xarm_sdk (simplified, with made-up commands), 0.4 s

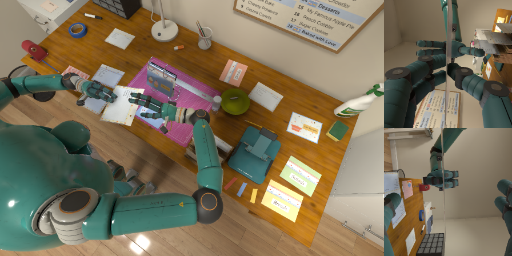R 368 -110 315, -36 93 0, 1 0 100, 120, tips 0 -69 146, 12 68 147, -12 68 147. L 342 7 301, 10 -98 14, 2 -14 -99, 0, tips 0 6 145, 12 -7 146, -12 -6 146. Base. Camera 218 -458 948, 28 20 -94, 55 -83 -1
right.set_servo_cartesian([368.4, -109.5, 314.8, 89.8, -0.7, -158.7])
right.set_gripper_position(806)
right.move_thumb(0.0, -68.8, 145.6)
right.move_index(11.5, 67.7, 146.7)
right.move_middle(-11.5, 68.0, 146.6)
left.set_servo_cartesian([341.8, 7.4, 301.5, -81.7, 0.5, -174.1])
left.set_gripper_position(0)
left.move_thumb(0.0, 6.0, 145.1)
left.move_index(11.5, -7.2, 145.9)
left.move_middle(-11.5, -6.0, 146.5)
base.move(0.0, 0.0, 0.0)

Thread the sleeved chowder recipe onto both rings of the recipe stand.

right.set_servo_cartesian([376.0, -127.3, 314.4, 89.9, -0.6, -159.2])
right.set_gripper_position(808)
right.move_thumb(0.0, -68.8, 145.5)
right.move_index(11.5, 67.8, 146.6)
right.move_middle(-11.5, 67.1, 146.9)
left.set_servo_cartesian([379.0, 31.2, 310.1, -84.3, -6.1, -160.3])
left.set_gripper_position(2)
left.move_thumb(0.0, -8.9, 137.2)
left.move_index(11.5, 3.5, 140.7)
left.move_middle(-11.5, 8.8, 139.5)
